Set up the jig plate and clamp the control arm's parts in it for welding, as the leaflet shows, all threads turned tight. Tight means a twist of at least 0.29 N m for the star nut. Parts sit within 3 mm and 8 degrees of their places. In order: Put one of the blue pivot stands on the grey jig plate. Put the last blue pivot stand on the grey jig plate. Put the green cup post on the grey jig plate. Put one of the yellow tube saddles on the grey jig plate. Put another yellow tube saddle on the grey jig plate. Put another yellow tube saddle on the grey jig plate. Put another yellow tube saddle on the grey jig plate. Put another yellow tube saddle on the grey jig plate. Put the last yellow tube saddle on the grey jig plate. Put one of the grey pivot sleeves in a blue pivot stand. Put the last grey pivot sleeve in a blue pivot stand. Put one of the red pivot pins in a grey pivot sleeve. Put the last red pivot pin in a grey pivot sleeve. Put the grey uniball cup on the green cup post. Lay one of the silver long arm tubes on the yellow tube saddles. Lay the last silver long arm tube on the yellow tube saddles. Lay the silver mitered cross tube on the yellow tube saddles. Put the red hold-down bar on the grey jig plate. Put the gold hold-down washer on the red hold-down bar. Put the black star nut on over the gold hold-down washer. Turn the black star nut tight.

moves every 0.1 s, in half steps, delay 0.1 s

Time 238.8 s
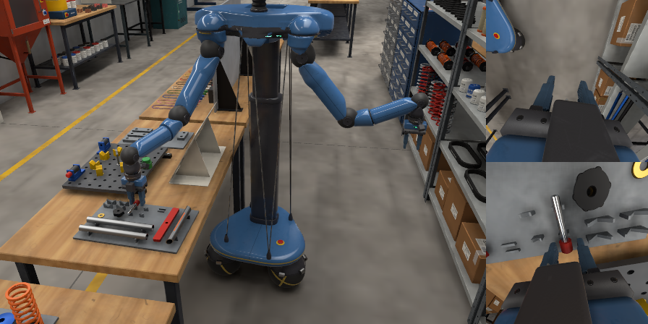C529 R385752624500600500403500525039e428678689 L699723684501600500595499470047e624690701

hold
hold
hold
hold
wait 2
R497480505
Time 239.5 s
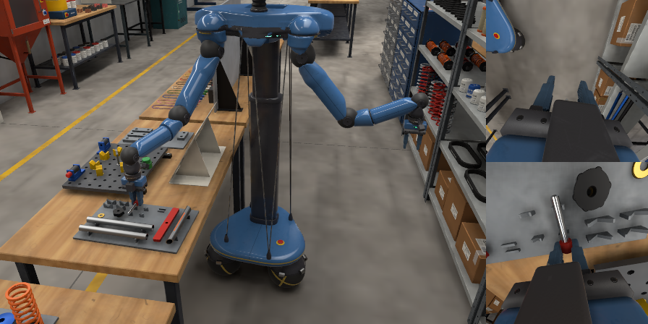C529 R385752624500600500403500525021e428678689 L699723684501600500595499470047e624690701

R489460514
R470448538
R451446564
R440450578
R437458583
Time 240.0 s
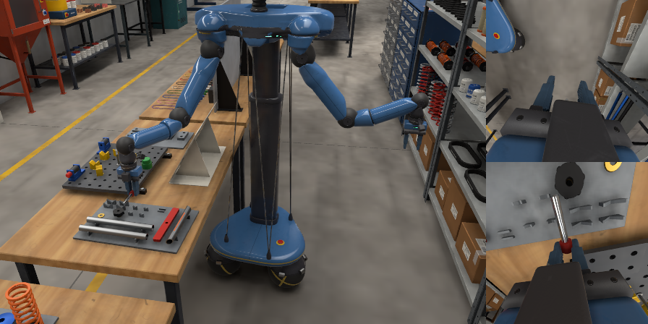C529 R378742632500600500403500525021e427683695 L699724684501600500595499470047e624690701

R437464586500498500500
R437466586
R441468588
R443470589
R443472592
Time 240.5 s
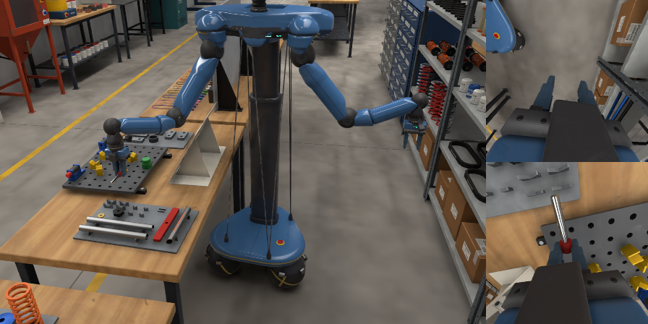C529 R361732655500600499403500524021e421687707 L699723684501600500595499470047e624690701

R446474596503498499500
R447478597
R449480598
R453484600
R456486602
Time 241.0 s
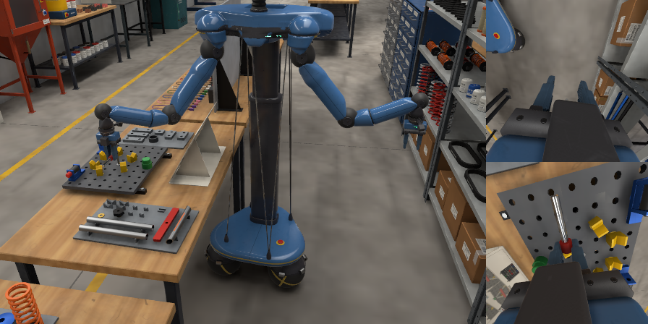C529 R346725682500600500403500523021e414687718 L699723684501600500595499470047e624690701

R459488604
R462492603
R464496604500498500500
R466500605
R469502607
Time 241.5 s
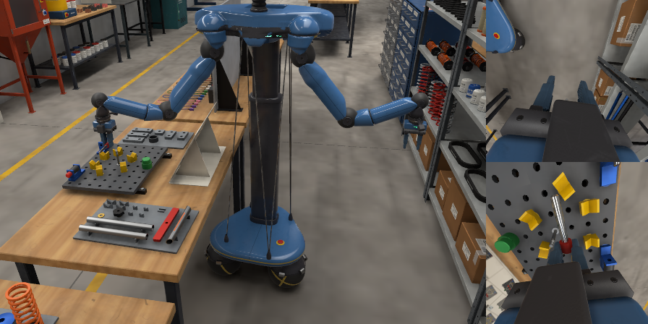C529 R335723710501600500402501522021e409687730 L699723684501600500595499470047e624690701

R471504608
R476508607
R478510608
R481512607
R482514608502498501500
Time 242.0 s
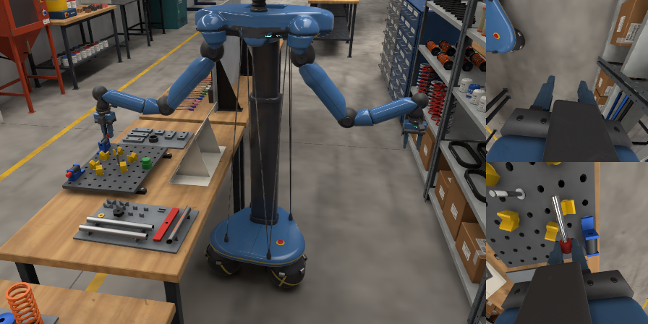C529 R328725740501600500402501522021e405685743 L699723684501600500595499470047e624690701

R485518607
R490522608
R491526606
R490530599
R493538570
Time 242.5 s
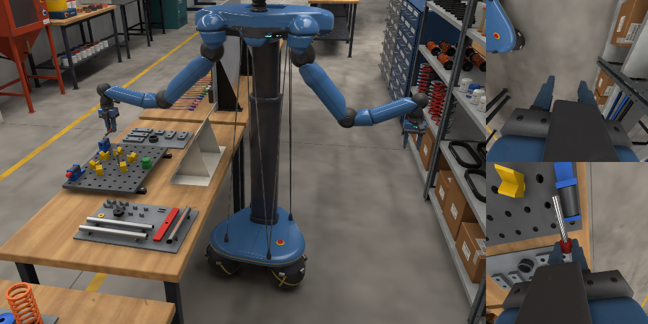C529 R324731770501600500402501521021e402681757 L699723684501600500595499470047e624690701

R497542540
R498536515
R499524502
R501512498
hold
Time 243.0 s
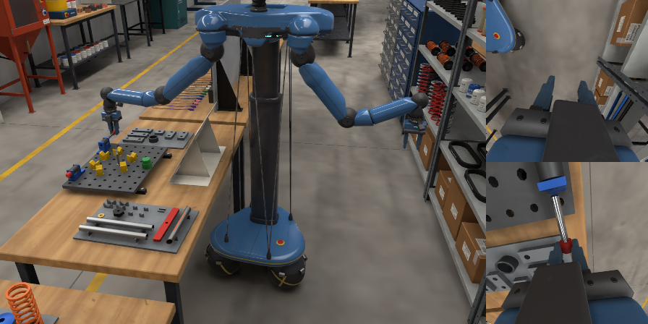C529 R323740781500600500402500521021e400678762 L699723684501600500595499470047e624690701

hold
hold
hold
hold
R497498501
R497498501499498502500
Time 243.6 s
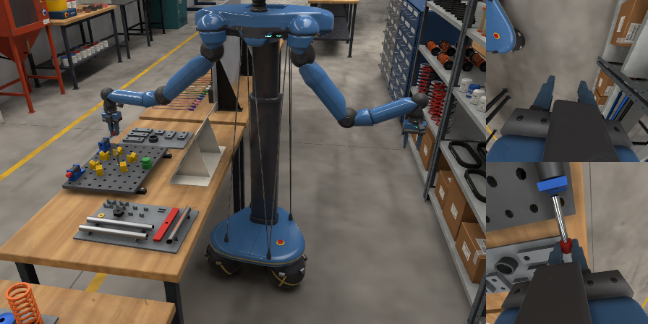C529 R323741781500600500402500521021e400679762 L699723684501600500595499470047e624690701

R497498498
R498500492
R497498489
R497500489
R497500489
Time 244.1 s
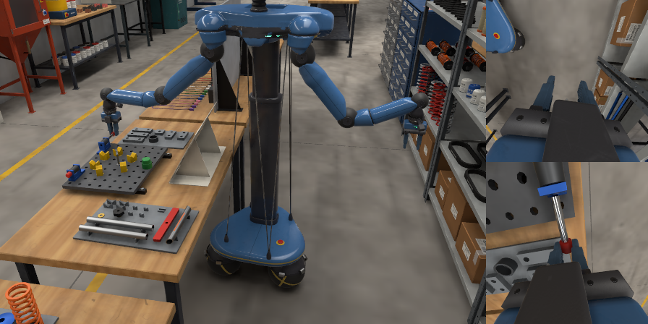C529 R322741779500600500402500520021e400679761 L699723684501600500595499470047e624690701

R497498489
R499498490
R499498490
hold
hold
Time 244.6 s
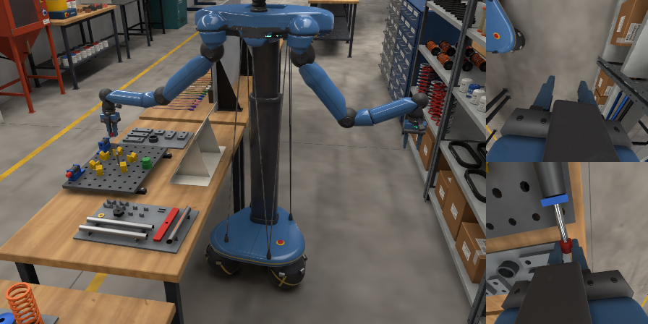C529 R321741777500600500402499520021e400679760 L699723684501600500595499470047e624690701

R500500500498500499500
hold
R500498500
hold
hold
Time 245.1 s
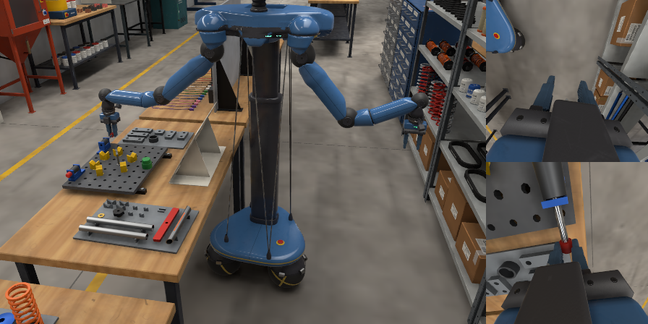C529 R321741776500600500402500520021e399678760 L699723684501600500595499470047e624690701

hold
R501498498
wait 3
R498498487
R496498472
R491498460
R490498454
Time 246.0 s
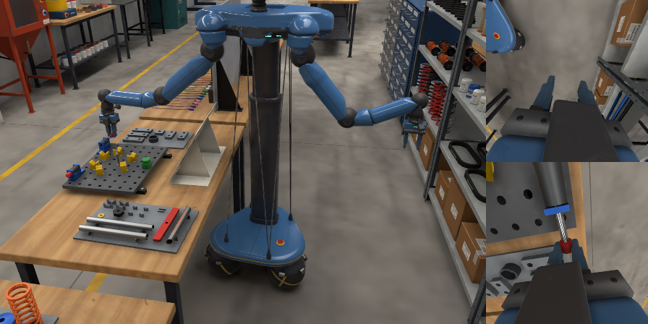C529 R321741773500600500402500520021e399678758 L699723684502600500595499470047e624690701

R490498457
R494498464
R495498474
R497498482
R499498490
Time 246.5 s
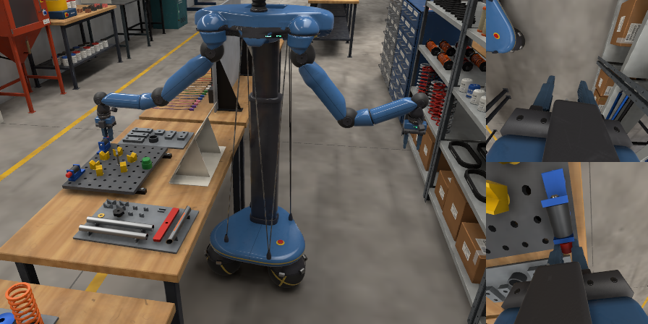C529 R319741763500600500402500520021e398677754 L699723684502600500595499470047e624690701

R499498495500500500518
hold
hold
hold
R501500498
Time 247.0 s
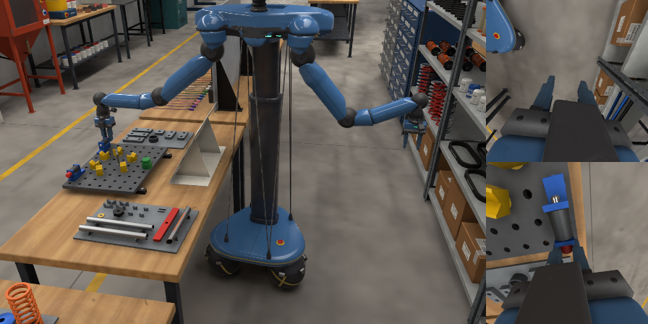C529 R318741762500600500402500521031e398677753 L699723684501600500595499470047e624690701

hold
hold
hold
hold
hold
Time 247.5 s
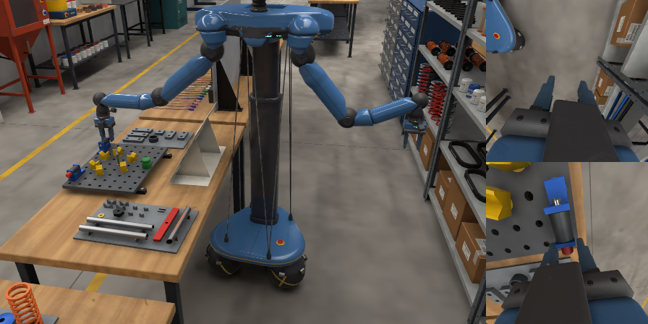C529 R318741761500600500402500521039e398677753 L699723684501600500595499470047e624690701

hold
R500496500 L500496500
R500486500e500488500 L500486500e500488500
R500474500e500472500 L500474500e500472500
R500462500e500462500 L500462500e500460500
R500452500e502460501 L500452500e503458499
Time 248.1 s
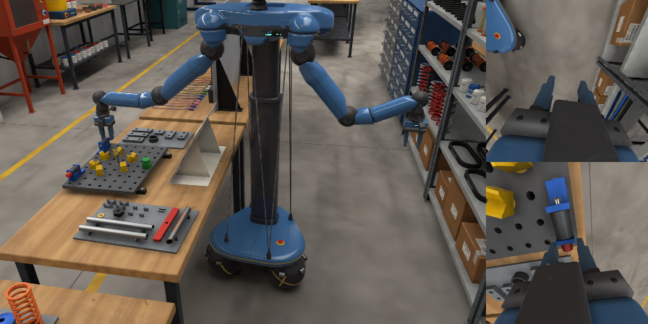C529 R318737761500600500402500521039e398674753 L699720684502600500595498470047e624687701

R500448500e502462501 L500448500e503458499
R500454500e500462500 L500454500e502460501
R500464500e500462500 L500464500e500462500
R500464500e500462500 L500464500e500462500
R500460500e502462501 L500462500e500460500
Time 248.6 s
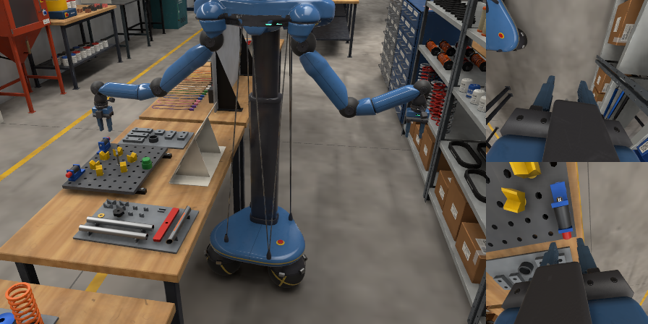C529 R318725761500600500402500521039e398664753 L699708684501600500595499470047e625676701

R500460500e502462501 L500460500e500460500
R502462501e502462501 L500462500e500460500
R502462501e500460500 L500462500e500460500
R500462500e500460500 L500462500e500460500
R500462500e500460500 L500460500e500460500
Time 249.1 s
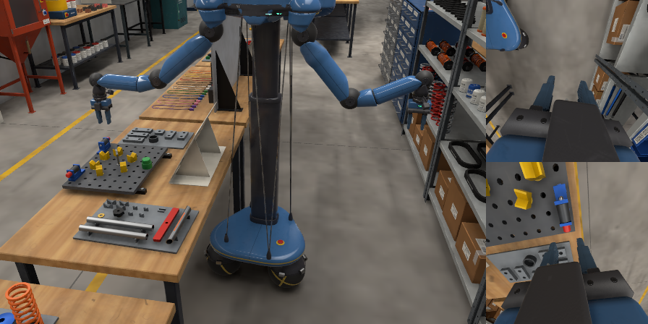C529 R319714761500600500402500521039e398653753 L699697684501600500595499470047e624665701

R500462500e500460500 L500464500e500460500
R500472500e500460500 L500472500e497462501
R500486500e500474500 L500486500e497476501
hold
hold
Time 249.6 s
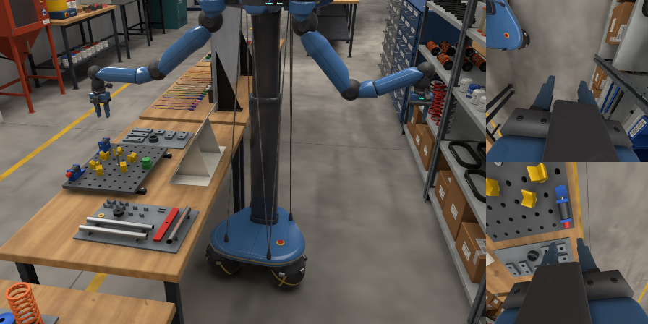C529 R318706761500600500402500521039e398643753 L699689684501600500595499470047e624655701

hold
hold
R502500501500500500532
R517506507
R536514517
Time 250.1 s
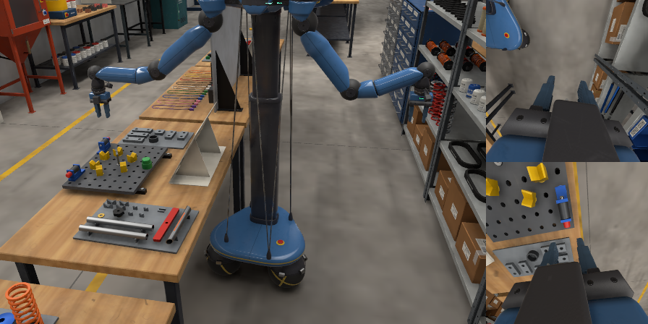C529 R319706762500600500402500520039e398643753 L699689684501600500595499470047e624655701

R563526528
R584534535
R592538541
R592538541
R592540541
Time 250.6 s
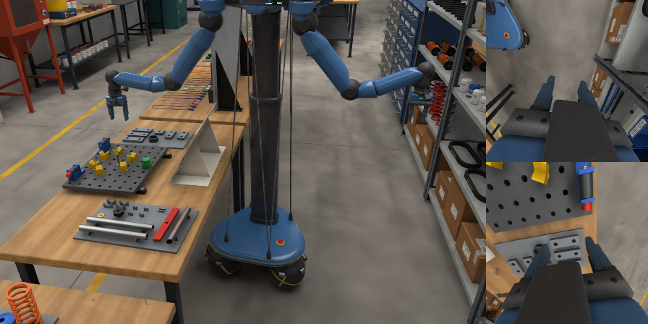C529 R339715771500600500402500521071e415658755 L699689684502600500595498470047e624655701

R592540541
R593540539
R589542539
R585550537
R576560533
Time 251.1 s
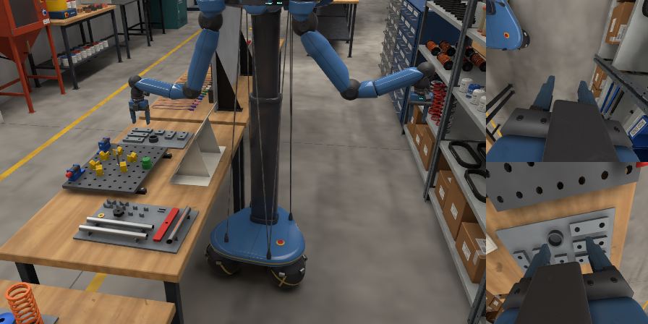C529 R364726782500600500402500521071e438669755 L699689684502600500595499470047e624655701

R551568523
R530568513
R511552504
R502530501
R500512500
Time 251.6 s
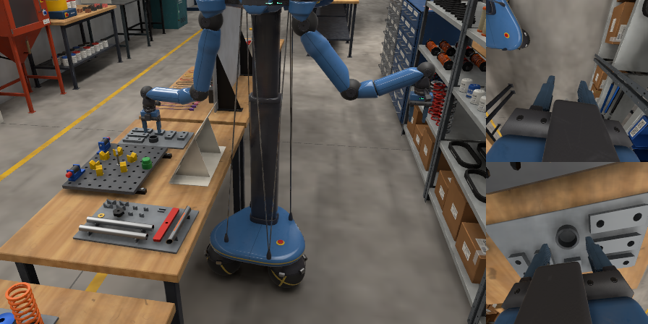C529 R374742786500600500402500520071e447672754 L699689684501600500595499470047e624655701

hold
L502500501
hold
hold
hold
hold
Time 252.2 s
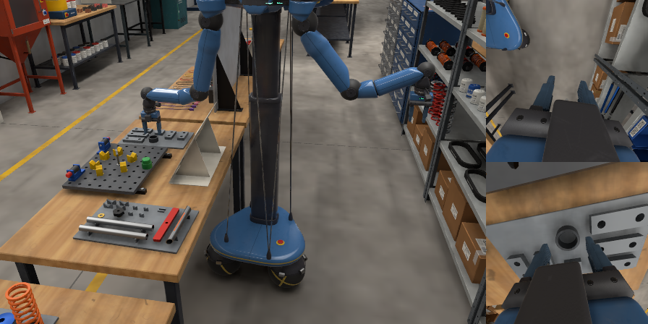C529 R375743786500600500402500521071e447672754 L699689684501600500595499470047e624655701

hold
R499512502
R499526502
R499536502
R497540501
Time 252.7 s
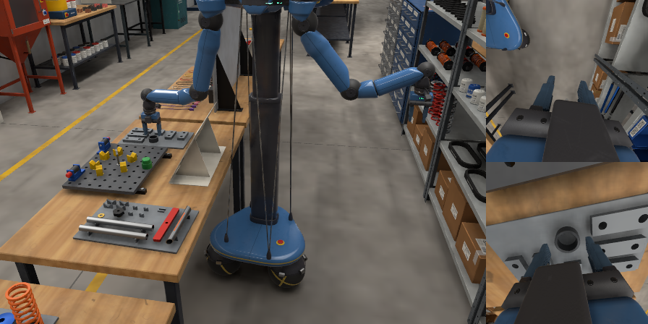C529 R374746786500600500402500521071e446672755 L699689684501600500595499470047e624655701

R498532499
R500518500
R500508500
hold
R500498500
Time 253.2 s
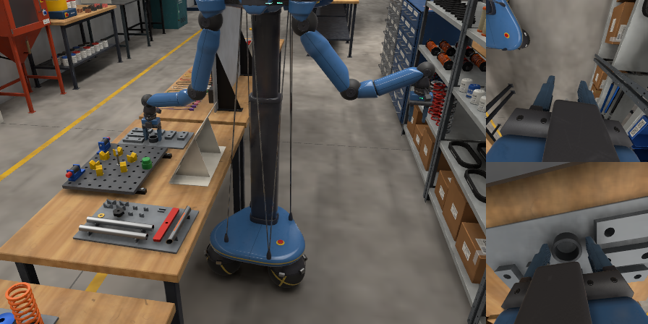C529 R374753786500600500402500521071e444671756 L699689684501600500595499470047e624655701

R500498500500498500472
hold
hold
hold
hold
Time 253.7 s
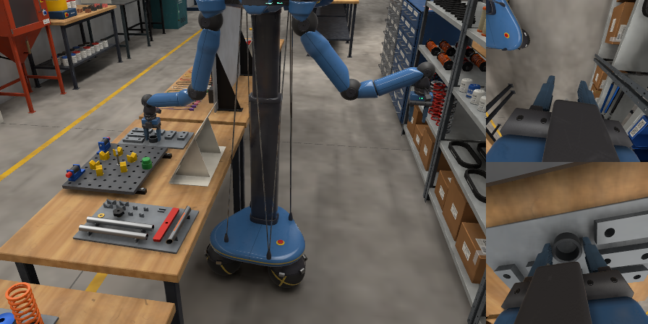C529 R374753786500600500402500520054e444671755 L699689684501600500595499470047e624655701

hold
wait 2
R499480497
R496460486
R491450455
R488450423
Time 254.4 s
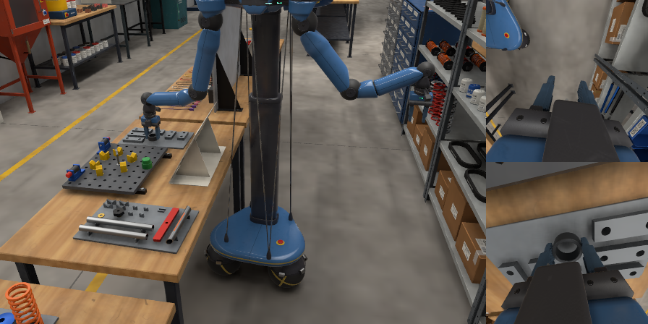C529 R374749785500600500402500520053e445672755 L699689684502600500595498470047e624655701

R484458405
R484472398
R486478394
R491480393
R499480392
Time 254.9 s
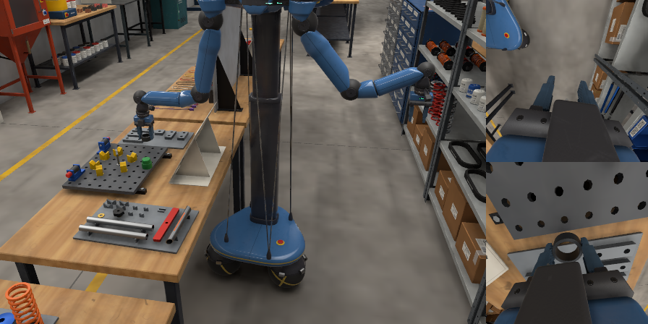C529 R370739760500600501402500520053e449673748 L699689684502600500595499470047e624655701

R504480391
R511480391
R518480392
R523482395
R525482394
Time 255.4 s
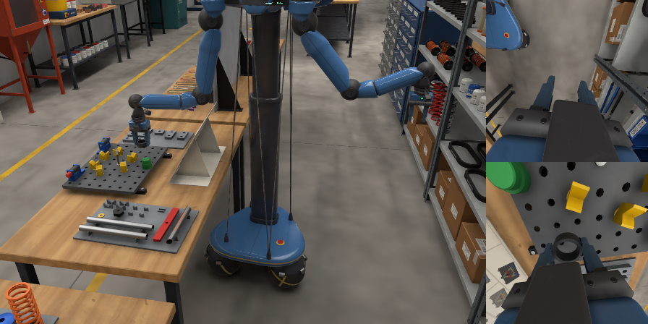C529 R372734730500600501402500520053e451673743 L699689684502600500595499470047e624655701

R532484396
R534486399
R531496416
R524506435
R512516463
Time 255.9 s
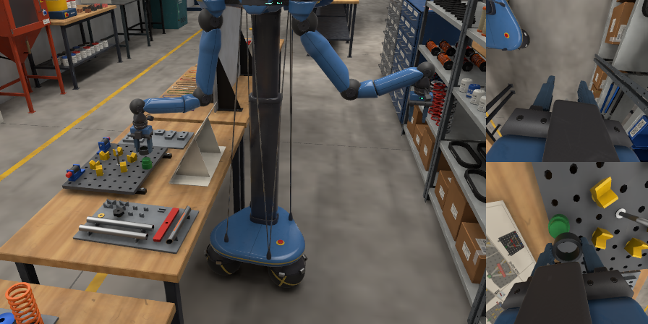C529 R380730703500600501402500520053e452673738 L699689684502600500595499470047e624655701

R503518488
R500510500
hold
hold
hold
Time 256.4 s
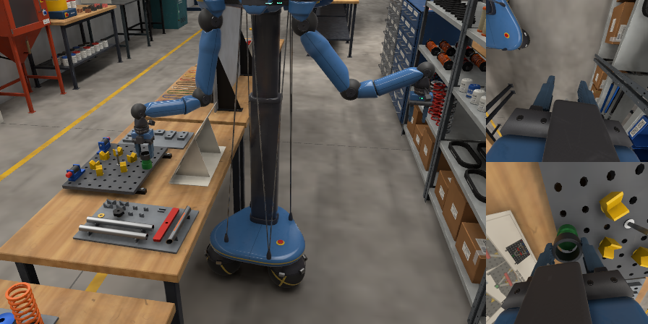C529 R382734698500600500402500520053e452673737 L699689684502600500595499470047e624655701

hold
R500502500
R500506500
R500508500502502501500
R500510500
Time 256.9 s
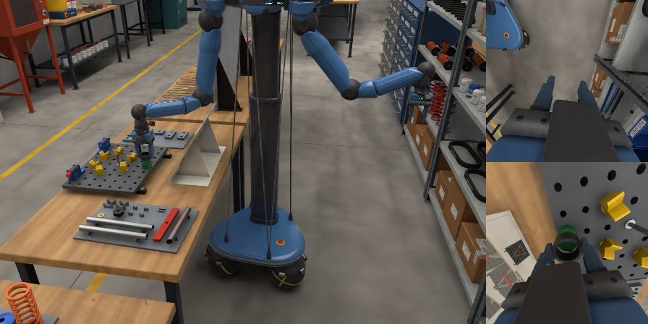C529 R382735698500600500402500520053e452673737 L699689684501600500595499470047e624655701

R500510500500500500500
R500510500
R500510500
R499510502
R499508502
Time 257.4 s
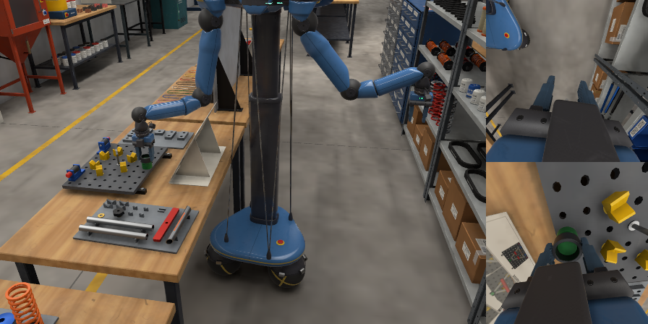C529 R382738698500600501402500520053e451673737 L699689684501600500595499470047e624655701

R500508500
R500508500500500500518
R502504501
hold
hold
R500500500
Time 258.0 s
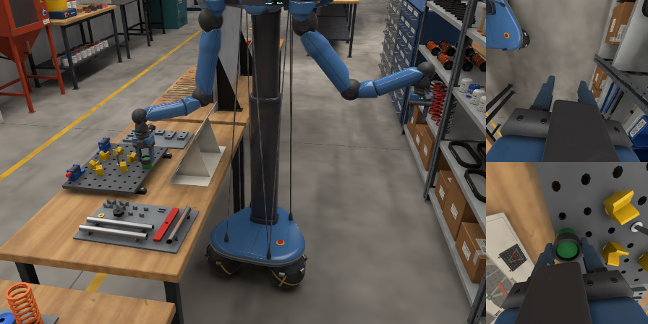C529 R382740698500600501402500520053e451673737 L699689684501600500595499470047e624655701

hold
hold
R500500500
hold
hold
R500478500
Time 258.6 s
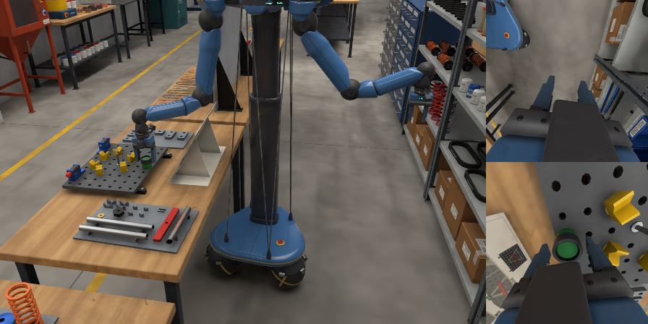C529 R382740698500600501402500520071e451673737 L699689684501600500595499470047e624655701

R500456496500502500471
R506454478500510500500
R512460456500516500500
R516470437500522500500
R516482430500526500500
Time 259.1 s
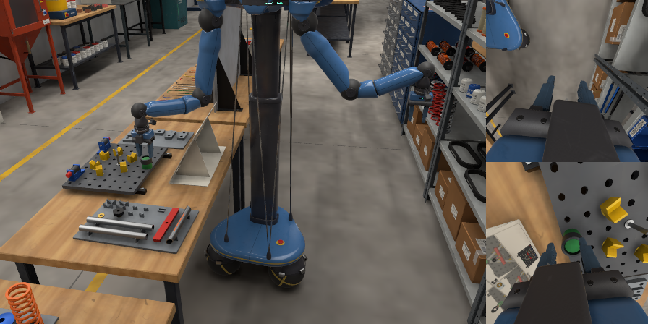C529 R384730692500600501404500529042e451673736 L699689684501600500595499470047e624655701

R511490446500522500500
R508494470498512499500
R503498488498506499500
R501500498
hold
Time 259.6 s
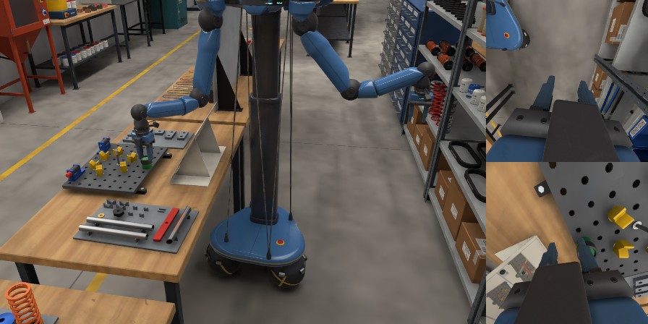C529 R386728681500600501409500542042e448672731 L699689684501600500595499470047e624655701

hold
hold
hold
B501500500
B504501498
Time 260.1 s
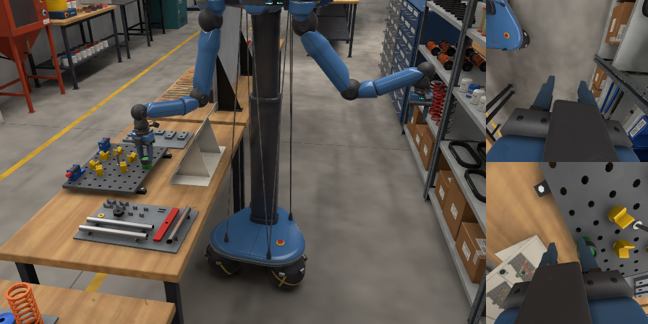C529 R386728682500600500409500542042e448672731 L699689684501600500595499470047e624655701

B507503496
R499500497 B510505494
B514506492
B517508490
B520509488
